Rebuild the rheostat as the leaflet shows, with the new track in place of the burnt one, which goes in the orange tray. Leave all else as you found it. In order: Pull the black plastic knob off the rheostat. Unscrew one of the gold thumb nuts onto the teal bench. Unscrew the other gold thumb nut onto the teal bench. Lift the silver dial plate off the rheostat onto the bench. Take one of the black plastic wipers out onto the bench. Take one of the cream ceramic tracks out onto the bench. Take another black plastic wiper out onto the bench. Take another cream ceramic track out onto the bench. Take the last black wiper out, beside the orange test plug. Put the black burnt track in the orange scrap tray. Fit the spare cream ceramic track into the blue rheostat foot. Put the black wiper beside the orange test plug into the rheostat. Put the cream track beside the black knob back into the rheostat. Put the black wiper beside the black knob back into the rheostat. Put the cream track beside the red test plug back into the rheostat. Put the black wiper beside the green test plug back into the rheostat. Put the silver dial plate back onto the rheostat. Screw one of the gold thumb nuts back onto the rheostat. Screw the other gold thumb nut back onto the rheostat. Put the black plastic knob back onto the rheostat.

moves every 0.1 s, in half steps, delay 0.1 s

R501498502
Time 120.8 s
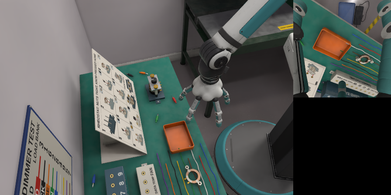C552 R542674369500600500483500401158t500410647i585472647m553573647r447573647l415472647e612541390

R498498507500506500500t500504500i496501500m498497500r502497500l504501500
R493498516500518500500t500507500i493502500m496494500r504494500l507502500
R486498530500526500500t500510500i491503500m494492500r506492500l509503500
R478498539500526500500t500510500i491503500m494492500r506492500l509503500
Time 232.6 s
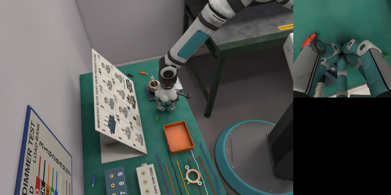C552 R509717402497600500402498480015t500485646i514496647m510513646r491513646l486495646e576576402

Ri501500499m500501499r500501499l499500499
Rt500499500m501501500r500501500
Rt500497500i503499500m502502500r498502500l497499500
R503496500t500492500i508497500m504506500r496506500l494498500
R503480500t500489500i510496500m506509500r493509499l490497500
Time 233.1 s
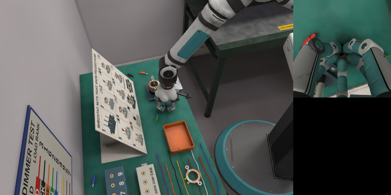C552 R509717402497600500402498480019t500483646i516495646m511515646r490515646l484495646e576576402

R501458502t500488500i512496500m507510500r493510500l488496500
R501432504t500488501i512496501m507510501r493510501l488496501
R498416510t500489501i512496501m507510501r493509501l488496501
R490414526t500489501i512496501m507510501r493509501l488496501
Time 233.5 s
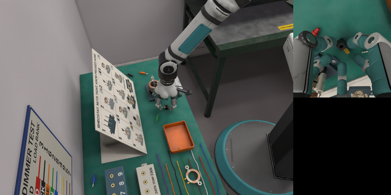C552 R509709402497600500402497480045t500470646i528491646m518524646r482525646l472491646e579570402

R481424546500498497500t500489500i512496500m507510500r493510500l488496500
R469446566t500489500i511496500m507509500r493509500l489496500
R462468577m504506500
R464486576500500497500i504499500
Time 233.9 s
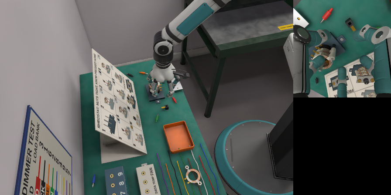C552 R505693412498600500402498480072t500456647i542486647m526536647r474535647l459487646e583564406

R469494569
R477498555
R483498540500498500500
R491498520
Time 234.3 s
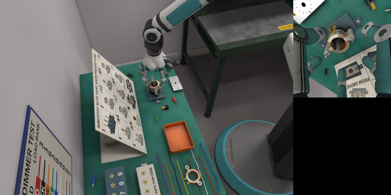C552 R497692427500600500402500479080t500452647i545485647m528539647r471539647l455485646e580571414

R498498507500500500500
hold
hold
R503514500
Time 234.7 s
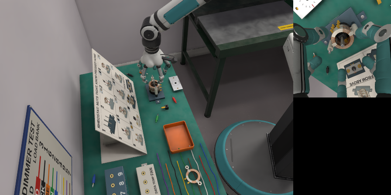C552 R496691429500600500402500479080t500452647i545485647m528539647r471539647l455485646e579571415

R503532500
R503544500
R503544500
R503540500
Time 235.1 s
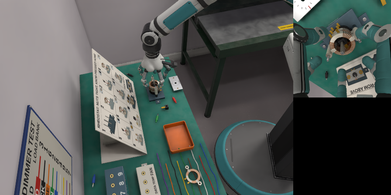C552 R496699429500600500402500479080t500452647i545485647m528539647r471539647l455485646e577575415

R503532500
R501524502
R501518502
R501508502
